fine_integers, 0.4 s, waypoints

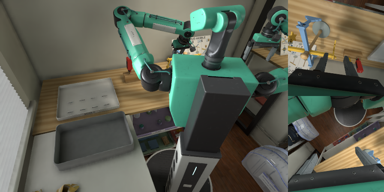R 260 -298 468, 0 0 -100, 0 100 0, 110. L 445 98 364, 35 15 -93, -42 91 -1, 45. Base. Camera -594 240 890, 75 5 -66, 9 -100 2
26019,-29822,46779,15,31409,-44,11000,44543,9807,36351,-5885,26959,1019,4519,0,0,0

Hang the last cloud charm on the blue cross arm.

26016,-29784,46781,13,31409,-54,11000,43389,24768,37895,-6137,28424,735,4519,4,11,-2
